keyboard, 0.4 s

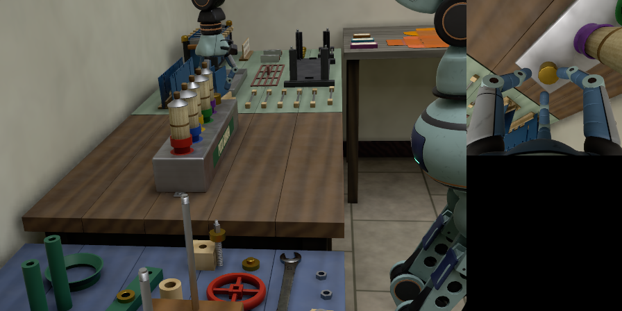R -77 420 1678, 0 100 1, -99 0 -17, 48, tips 0 -32 147, 28 15 147, -28 16 147. Base. Camera 1352, -2 35 94, 100 6 0

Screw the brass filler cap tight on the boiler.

> d38 r63 w32
